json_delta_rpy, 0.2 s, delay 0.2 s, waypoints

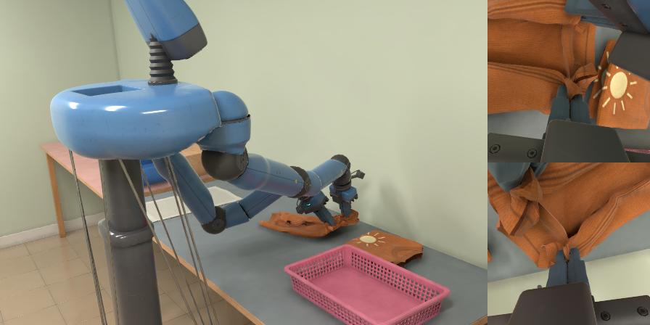R 751 61 78, 31 17 -93, -12 98 14, 5. L 643 34 75, 48 -33 -81, 17 -87 46, 6. Base. Camera -490 -1222 759, 51 82 -25, 84 -54 -6

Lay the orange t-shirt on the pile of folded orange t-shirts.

{"right": {"position": {"x": 9.9, "y": -27.6, "z": 14.4}, "rotation": {"roll": -0.4, "pitch": -0.3, "yaw": 0.7}, "grip": 0.00}, "left": {"position": {"x": 9.3, "y": -28.1, "z": 16.7}, "rotation": {"roll": 0.5, "pitch": -0.2, "yaw": 0.2}}, "base": {"forward": -0.2, "left": 0.5, "turn_left": 0.0}}
